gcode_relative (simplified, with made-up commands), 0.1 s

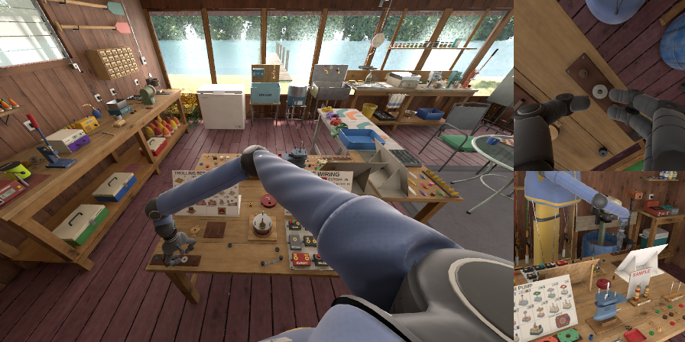R 653 169 44, 0 0 -100, -38 92 1, 27, tips 0 -25 158, 15 24 160, -15 24 160. Base. Camera 138 -35 937, 72 -29 -63, -37 -93 0

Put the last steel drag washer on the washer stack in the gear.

G91 G1 X-0.5 Y0.7 Z-7.1 A0.0 B0.0 C0.0 S26.7
